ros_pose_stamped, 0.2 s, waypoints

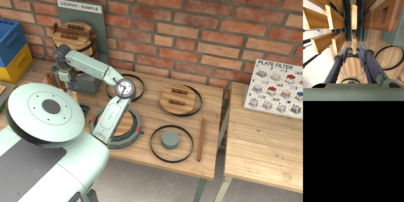R 512 372 251, 0 1 -100, 94 35 0, 32. Base. Camera -174 -586 1423, 56 36 -75, 57 -82 3
pose: {position: {x: 0.5124, y: 0.3722, z: 0.2513}, orientation: {x: -0.571, y: -0.821, z: -0.002, w: 0.001}}
gripper: {position: 0.0319}
base: {forward: 0.0000, left: 0.0000, turn_left: 0.000}

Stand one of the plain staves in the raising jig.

pose: {position: {x: 0.5124, y: 0.3722, z: 0.1913}, orientation: {x: -0.572, y: -0.821, z: 0.000, w: 0.004}}
base: {forward: -0.0004, left: 0.0002, turn_left: 0.000}
